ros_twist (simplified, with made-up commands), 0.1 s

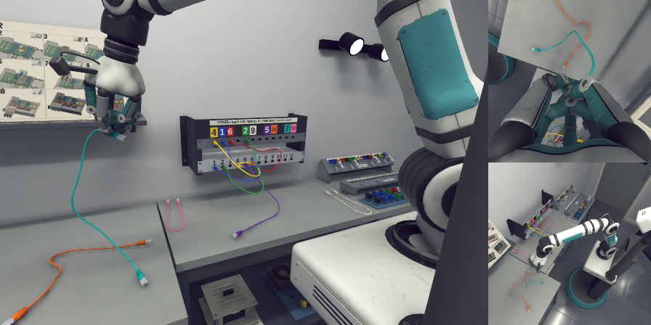R 458 483 1220, 22 24 -95, 90 -42 10, 7, tips 0 -2 141, -14 4 115, 6 13 140, -9 16 142, 20 7 90. Base. Camera -144 447 1308, 87 -40 -27, -41 -91 2

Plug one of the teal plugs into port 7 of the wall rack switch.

twist: {linear: {x: 0.020, y: -0.118, z: 0.193}, angular: {x: -0.10, y: -0.24, z: 0.56}}
gripper: {position: 0.000}
thumb: {thumb_x: 0.000, thumb_y: 0.000, thumb_z: 0.000}
index: {index_x: 0.000, index_y: 0.000, index_z: 0.000}
middle: {middle_x: 0.000, middle_y: 0.000, middle_z: 0.000}
ring: {ring_x: 0.000, ring_y: 0.000, ring_z: 0.000}
little: {little_x: 0.000, little_y: 0.000, little_z: 0.000}
cmd_vel: {linear: {x: 0.000, y: 0.000}, angular: {z: 0.00}}
